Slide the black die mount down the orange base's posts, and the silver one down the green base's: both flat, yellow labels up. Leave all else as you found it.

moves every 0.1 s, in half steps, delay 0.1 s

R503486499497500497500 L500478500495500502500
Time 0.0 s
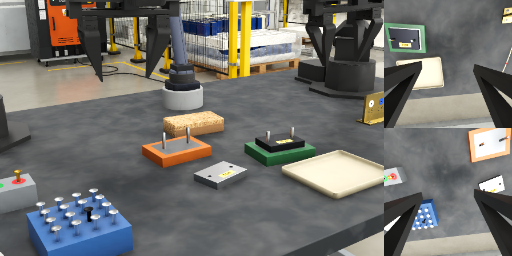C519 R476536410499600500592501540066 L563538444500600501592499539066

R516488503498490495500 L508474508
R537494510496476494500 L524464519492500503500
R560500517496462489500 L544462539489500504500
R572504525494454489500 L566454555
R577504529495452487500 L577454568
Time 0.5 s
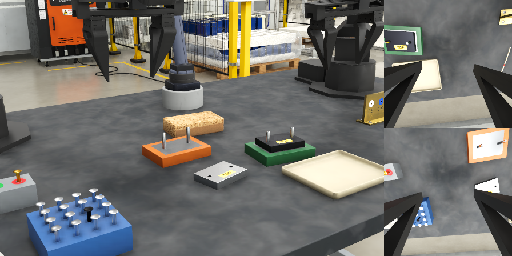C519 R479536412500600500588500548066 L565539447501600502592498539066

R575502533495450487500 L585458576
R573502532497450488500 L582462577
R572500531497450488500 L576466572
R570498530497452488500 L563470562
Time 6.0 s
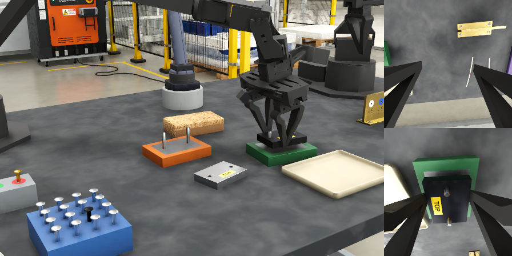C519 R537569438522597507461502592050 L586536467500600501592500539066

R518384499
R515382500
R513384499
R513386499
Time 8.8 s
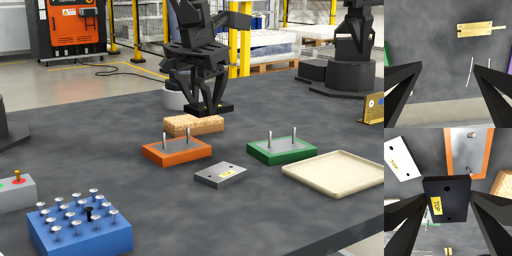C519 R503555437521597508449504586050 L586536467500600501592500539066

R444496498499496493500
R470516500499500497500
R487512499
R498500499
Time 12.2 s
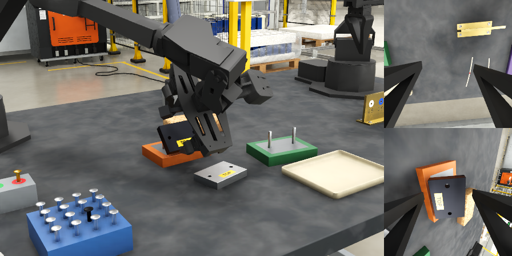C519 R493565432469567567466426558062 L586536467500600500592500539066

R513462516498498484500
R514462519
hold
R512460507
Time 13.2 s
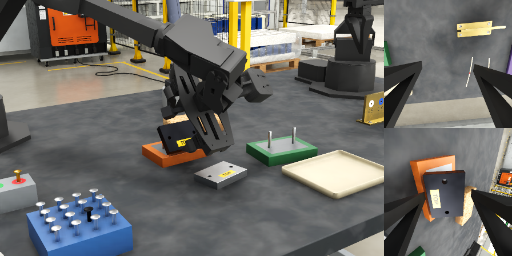C519 R494565435470567568464426557059 L586536467500600500592500539066

hold
hold
hold
hold
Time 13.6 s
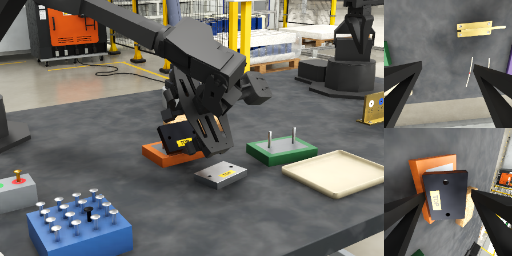C519 R494567436470567568463426557059 L586536467500600500592500539066

R507462499494500489482
hold
hold
hold
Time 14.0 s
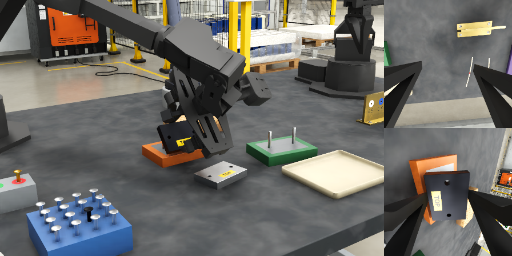C519 R494567436470567568463427557050 L586536467500600500592500539066

R507460499496498489500
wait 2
R513436495497500488500
R517412492494500484500
R517402492486500481500
R511404496476500474500
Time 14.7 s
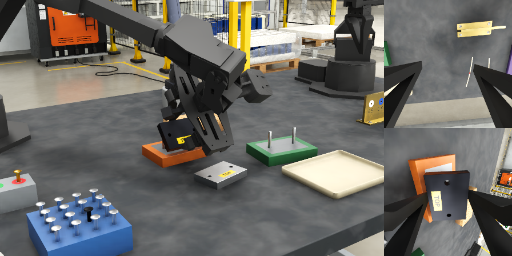C519 R494565435470568567463427557050 L586536467500600500592500539066

R506414501466498468500
R502428505459498463500
R501438507454498460500
R499444508452498460500
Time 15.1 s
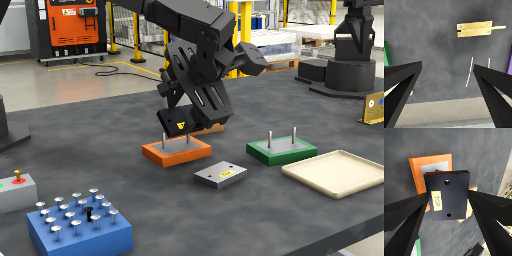C519 R494559435478580556456440567050 L586536467500600500592500539066

R499446508452500460500
R500446509453500458500
R500448509453500458500
R500448509453500458500
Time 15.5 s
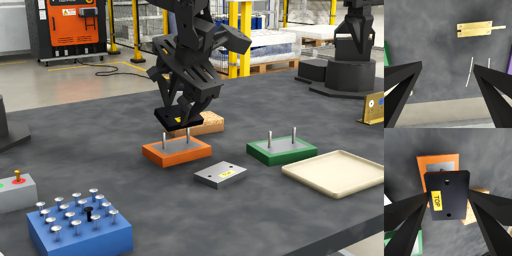C519 R494557436492593536448465578050 L586536467500600500592500539066

R500448509453500458500
R500448509455500459500
R503458508463498464500
R504468506471498470500
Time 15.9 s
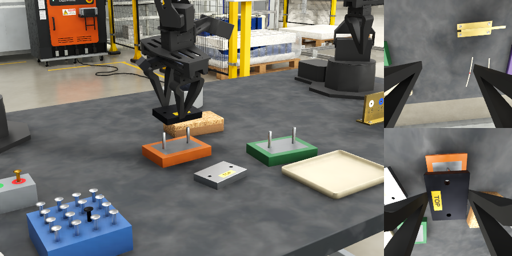C519 R493556437507599513445493583050 L586536467500600500592500539066

R505472504481498479500
hold
R506464501493500486500
hold
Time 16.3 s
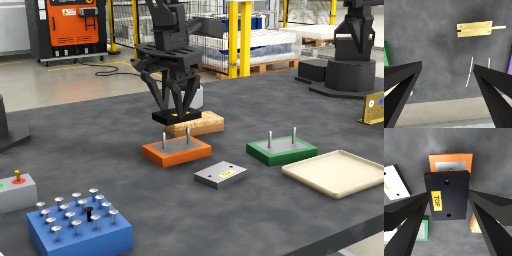C519 R492557438513599505444503583050 L586536467500600500592500539066

hold
R504484506498502495500
R502504512500502500500
R501512513
R500516509500500500500
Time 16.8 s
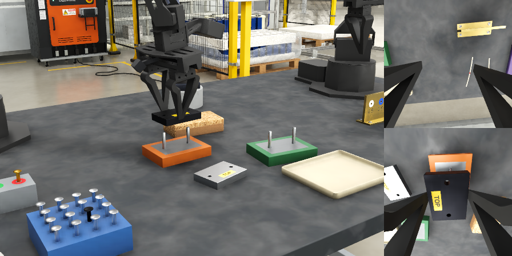C519 R492557438513599504445504583050 L586536467500600500592500539066

R503516503
R504510500
R504504500
hold
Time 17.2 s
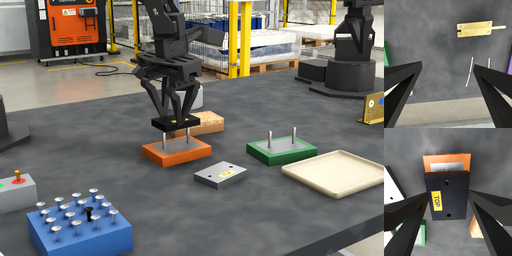C519 R492561439512599505445503583050 L586536467500600500592500539066

hold
hold
R503504499500500500500
R503510499501500503500
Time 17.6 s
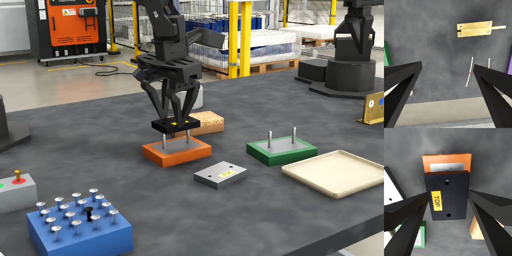C519 R492561439512599505445503583050 L586536467500600500592500539066

R503510499
hold
hold
hold
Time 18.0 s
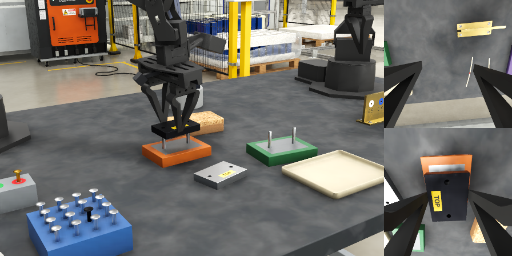C519 R492563439510599505445501583050 L586536467500600500592500539066

R509496500497500501500
R512498498495500502500
R513500499493498501500
R515502500492498499500
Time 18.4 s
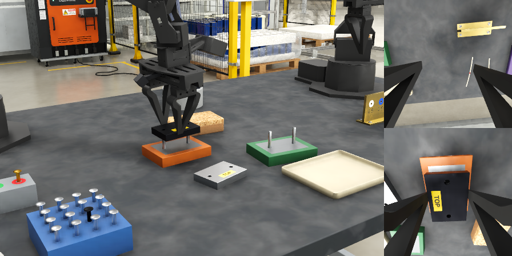C519 R492564439508600504445501584050 L586536467500600500592500539066

R511508500494498499500
R506514502
R504516502
R504518502499500497500
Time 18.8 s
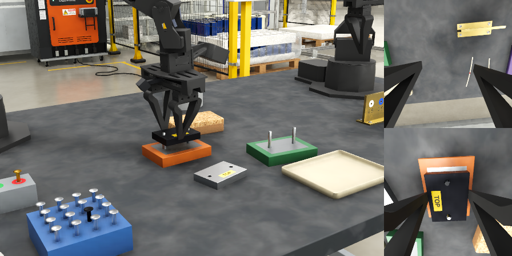C519 R492567439506600502445502583050 L586536467500600500592500539066

R504518502
R504516502
hold
R504504502
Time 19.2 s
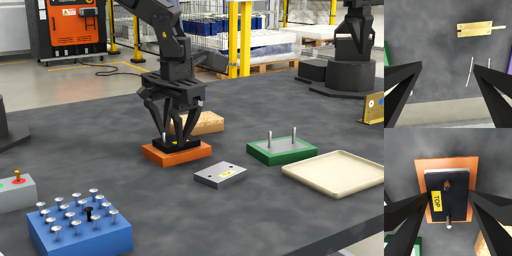C519 R492570439506600501445502583050 L586536467500600500592500539066

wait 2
R502502501499500497516
hold
R502502501
hold
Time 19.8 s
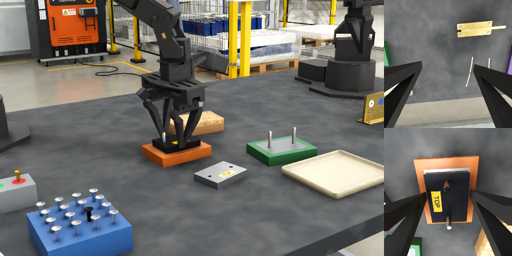C519 R492571439507600501445503583060 L586536467500600500592500539066

hold
hold
R506474501499498497500
R511428500499498493500
R517390490500498491500
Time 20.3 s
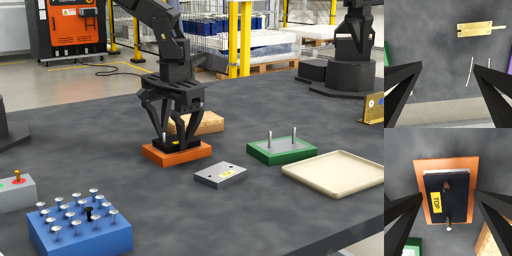C519 R492571439506600501445502583066 L586536467500600500592500539066

R526362474500494485500
R538376447503492484500
R554420415505486483500
R566464389509482484500
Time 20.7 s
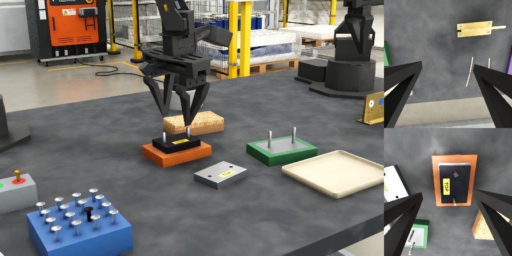C519 R495557436508600503442502581066 L586536467500600500592500539066

R572506374513480486500
R567532381512482488500
R558546401509486489500
R541554431507492490500
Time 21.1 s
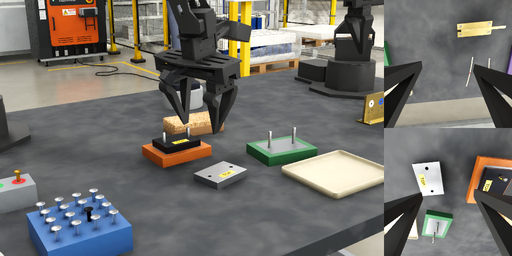C519 R505558418514598510433502574066 L586536467500600500592500539066

R520556463504496495500
R510544482
R505524493
hold
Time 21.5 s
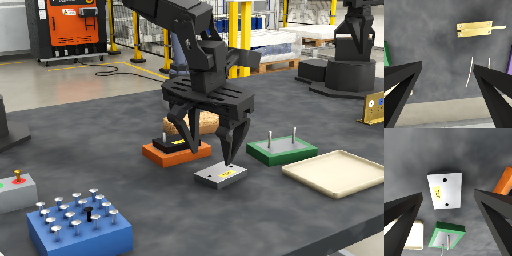C519 R508568412515598513431501572066 L586536467500600500592500539066

hold
hold
R510506502499500497497
R517516507500500496500
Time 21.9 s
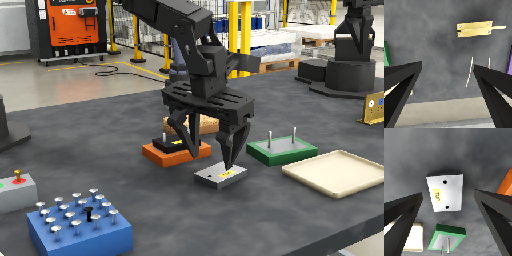C519 R508569412516598513431501572065 L586536467500600500592500539066

R518522510
R515524511
R509522508
R505520504
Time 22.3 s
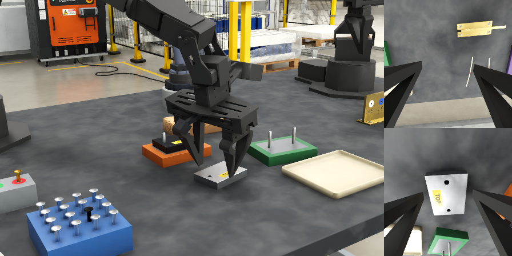C519 R509573413517598513431502572063 L586536467500600500592500539066

R503512503
hold
hold
hold
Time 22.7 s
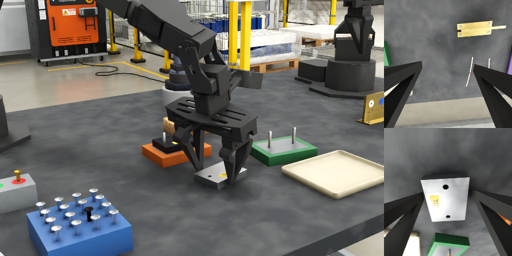C519 R509575413517598513431502572063 L586536467500600500592500539066

R506496502499500497478
hold
hold
hold
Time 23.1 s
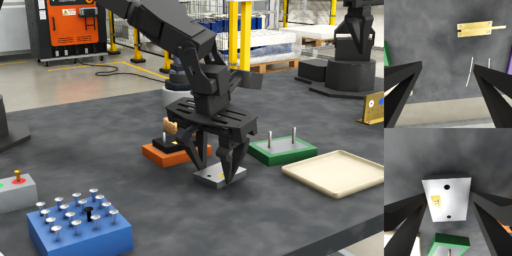C519 R509575413517598513431502572050 L586536467500600500592500539066

R504488502
R507458499500500496500
R512418498497500492500
R520374500496502489500
R533336505493506486500
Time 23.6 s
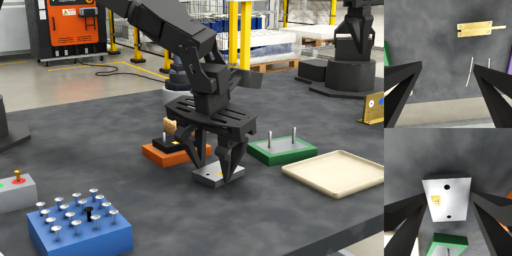C519 R509575414515598514431500572050 L586536467500600500592500539066

R559338525494516484500
R583366551495524487500
R599404573497530488500
R609434586498534488500
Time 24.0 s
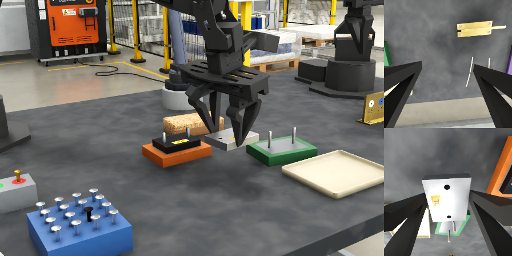C519 R516559418518598512439502579050 L586536467500600500592500539066

R603464588500534491500
R595476583501532494500
R580480572501526494500
R564486558501520494500
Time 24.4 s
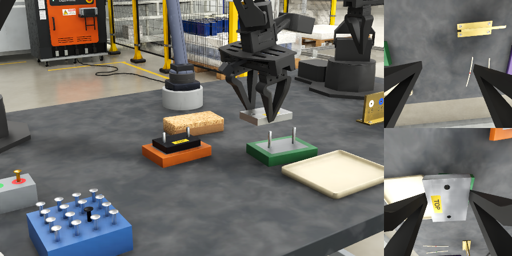C519 R530556431522597508455502589050 L586536467500600500592500539066

R542498538
R524506519498506495500
R513502506
hold
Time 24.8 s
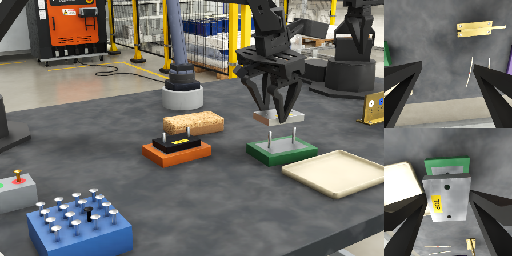C519 R536559437522597507461502592050 L586536467500600500592500539066

hold
R506484502
R507482503
R514482508501500494500
R522482514502498494500
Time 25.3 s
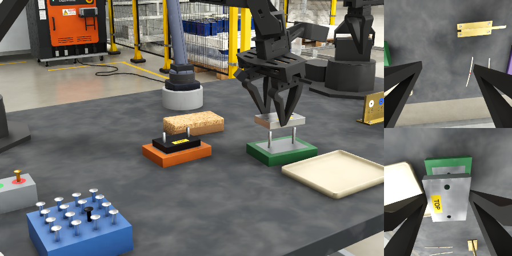C519 R536560437522597507462502592050 L586536467500600500592500539066

R527482514503498493500
R526480511501500492500
R521480507
hold
